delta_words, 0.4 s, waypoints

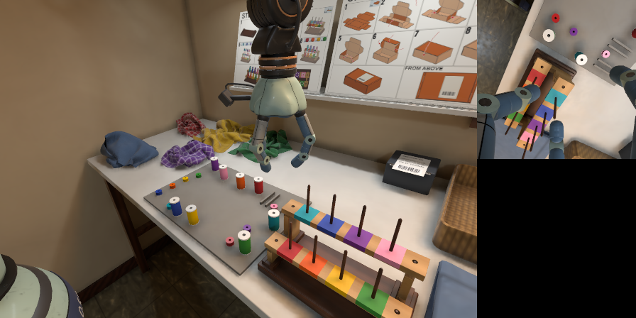R 56 208 394, -2 100 -3, 69 3 72, 76, tips 0 -30 147, 63 37 147, -30 18 147. Base. Camera 1228, -4 46 89, 100 8 0

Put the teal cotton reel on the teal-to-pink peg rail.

R left 3 down 24 away 51 tipaway 1 close 12t500501500i488493499m504497500
